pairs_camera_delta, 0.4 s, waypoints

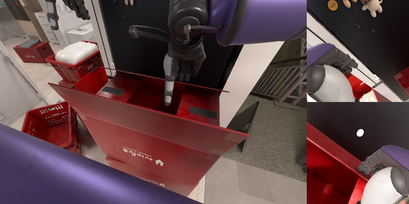R 91 -68 591, -3 76 64, 33 -60 73, 168, tips 26 -19 216, 37 180 219, 7 183 219, -22 184 213, -49 181 180. L -398 -403 631, 0 72 70, -33 66 -68, 168, tips 26 19 216, 37 -183 218, 7 -183 219, -22 -184 213, -49 -181 180. Camera 1493, 0 -71 -70

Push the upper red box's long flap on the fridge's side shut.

R: position x=-12 y=+74 z=+24 rotation rx=-6.7 ry=-1.5 rz=+1.1 thumb thumb_x=+0 thumb_y=+0 thumb_z=+0 index index_x=+0 index_y=+4 index_z=-1 middle middle_x=+0 middle_y=+0 middle_z=+0 ring ring_x=+0 ring_y=+0 ring_z=+0 little little_x=+0 little_y=+0 little_z=+0 | L: position x=+0 y=+0 z=+1 rotation rx=+0.1 ry=+0.0 rz=+0.0
